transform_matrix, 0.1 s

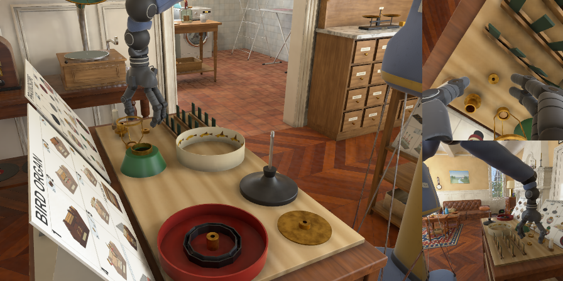R 914 -394 63, 0 0 -100, -66 75 1, 84, tips 0 -60 177, 15 46 176, -15 46 176. Camera 1069 731 493, -30 -86 -42, -94 33 0
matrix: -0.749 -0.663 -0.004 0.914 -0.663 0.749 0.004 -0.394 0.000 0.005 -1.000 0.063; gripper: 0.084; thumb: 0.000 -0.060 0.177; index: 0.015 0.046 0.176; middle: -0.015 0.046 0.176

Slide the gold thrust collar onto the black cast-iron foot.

matrix: -0.749 -0.663 0.002 0.914 -0.663 0.749 0.003 -0.394 -0.004 0.001 -1.000 0.050; gripper: 0.064; thumb: 0.000 -0.051 0.177; index: 0.015 0.034 0.161; middle: -0.015 0.034 0.161
